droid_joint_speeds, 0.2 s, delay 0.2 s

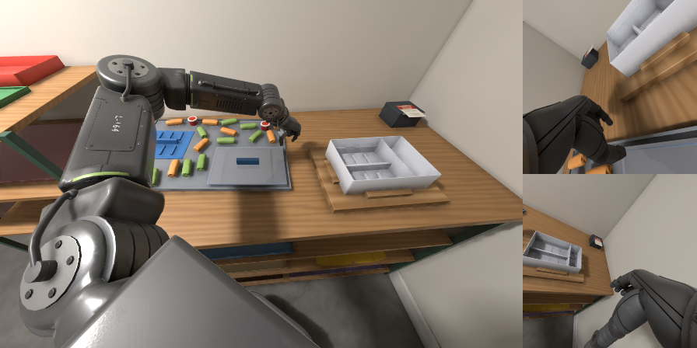R joints 15 132 17 108 -54 71 -154, 399 -316 389, 0 0 -100, 100 0 0, 81, tips 13 -10 103, 18 89 104, 3 90 105, -11 90 102, -24 88 86. L joints 112 51 -122 97 79 -40 20, 600 239 72, 8 15 -98, -87 50 0, 23, tips 13 -14 105, 13 -64 106, 5 -37 62, -8 -34 56, -18 -33 50. Torso joints 621. Base. Head 33 48. Camera 119 43 469, 56 36 -75, 54 -84 0

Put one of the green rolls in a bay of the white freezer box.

[0.00, 0.00, 0.00, 0.00, 0.00, 0.00, 0.00, 0.00, 0.000, 0.000, 0.000, 0.000, 0.000, 0.000, 0.000, 0.000, 0.000, 0.000, 0.000, 0.000, 0.000, 0.000, 0.000, -0.31, 0.23, 0.39, -0.42, 0.93, -0.16, -1.88, 0.71, 0.000, 0.000, 0.000, 0.000, 0.000, 0.000, 0.000, 0.000, 0.000, 0.000, 0.000, 0.000, 0.000, 0.000, 0.000, 0.000, 0.000, 0.000, 0.00, 0.00, 0.00]
